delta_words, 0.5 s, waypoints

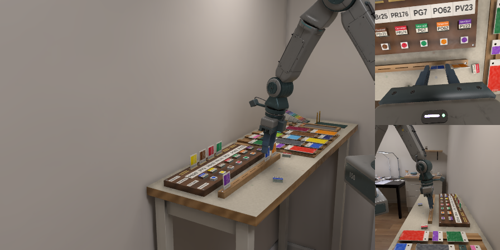R 273 447 1364, -14 99 9, 57 0 82, 39. Base. Camera 491, -1 25 97, 100 2 0

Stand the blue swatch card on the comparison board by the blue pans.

R left 20 up 42 close 4 B500500500
